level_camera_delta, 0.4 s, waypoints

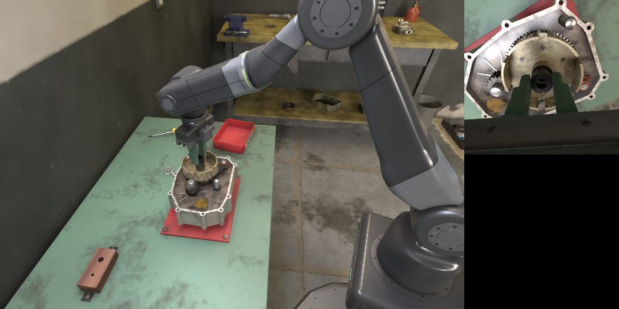R -103 516 615, 0 100 0, 53 0 85, 26. Camera 676, -1 64 77, 100 1 0

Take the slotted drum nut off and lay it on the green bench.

R498476511500510500474
